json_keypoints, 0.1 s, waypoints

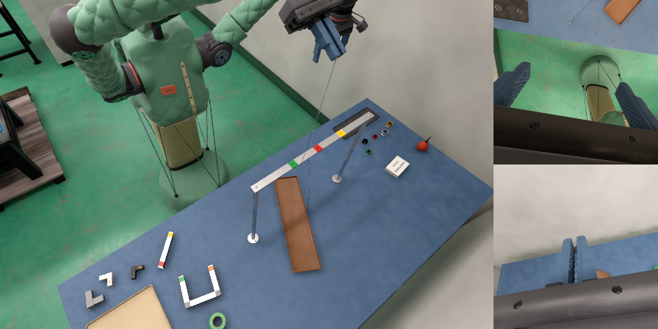R 868 131 879, 85 8 -52, 8 -100 -3, 5. L 584 453 594, 0 0 -100, 0 -100 0, 110. Camera 1186 -267 1204, -48 30 -83, 53 85 0
{"right": {"points": [766.5, 121.1, 941.2, 867.4, 143.8, 879.0, 869.3, 118.4, 878.1]}, "left": {"points": [584.6, 452.9, 714.1, 584.5, 387.7, 594.2, 584.3, 517.7, 594.0]}}

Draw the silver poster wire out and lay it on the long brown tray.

{"right": {"points": [803.7, 115.8, 921.0, 900.2, 138.9, 852.8, 901.6, 119.1, 851.1]}, "left": {"points": [583.8, 453.0, 714.3, 583.8, 387.9, 594.3, 583.7, 517.9, 594.2]}}
